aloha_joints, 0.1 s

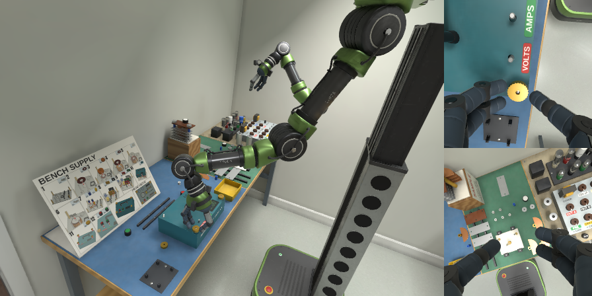R joints 17 12 128 48 -110 110, 534 -266 1243, 37 -4 -93, -26 -96 -6, 42, tips 0 -30 145, 12 29 147, -12 29 146. L joints 33 20 60 -21 -111 -36, 435 492 905, 5 1 -100, -100 1 -5, 27, tips 0 23 145, 12 -22 147, -12 -22 147. Torso joints 828. Base. Camera 123 1056 1556, 35 -82 -46, -90 -44 9
[0.576, 0.344, 1.051, -0.373, -1.931, -0.624, 0.21, 0.000, 0.023, 0.145, 0.012, -0.022, 0.147, -0.012, -0.022, 0.147, 0.291, 0.208, 2.228, 0.831, -1.918, 1.919, 0.33, 0.000, -0.030, 0.145, 0.012, 0.029, 0.147, -0.012, 0.029, 0.146, 0.828, 0.000, 0.000, 0.000]

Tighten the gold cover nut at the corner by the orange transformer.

[0.638, 0.377, 0.983, -0.075, -1.957, -0.126, 0.22, 0.000, 0.023, 0.145, 0.012, -0.022, 0.146, -0.012, -0.022, 0.146, 0.290, 0.208, 2.227, 0.831, -1.917, 1.919, 0.33, 0.000, -0.030, 0.145, 0.012, 0.029, 0.147, -0.012, 0.029, 0.146, 0.828, 0.000, 0.000, -0.001]
